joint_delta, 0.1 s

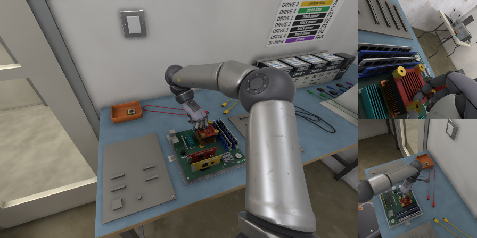R joints 134 34 24 75 135 107 -3, 449 -309 57, -1 -1 -100, -97 -24 1, 4, tips 14 27 90, 17 49 92, 6 37 53, -8 36 47. Torso joints 651. Base. Head -30 42. Camera 123 -43 475, 64 -37 -67, -50 -87 0

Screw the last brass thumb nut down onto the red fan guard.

R477530479416661498743496t502509496i500491495m500500501r499499500 B500500500 E499500
